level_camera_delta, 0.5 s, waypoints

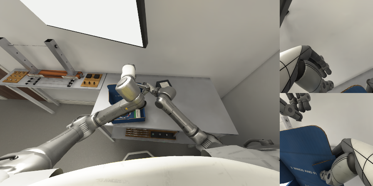R -20 571 430, -76 64 -7, -17 -11 98, 3, tips 17 42 133, 25 62 135, 7 62 134, -12 60 132. L -50 419 444, -5 86 51, 7 51 -86, 15, tips 16 -35 134, 24 -67 135, 7 -67 134, -12 -67 131. Base. Head -6 53. Camera 1534, 0 80 60, 100 0 0

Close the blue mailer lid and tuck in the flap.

R499501500500500500497t502532484i497479490m499492496r501495498 L501536486495500499529t498516501i500486500m499486501r500486499 B500500500
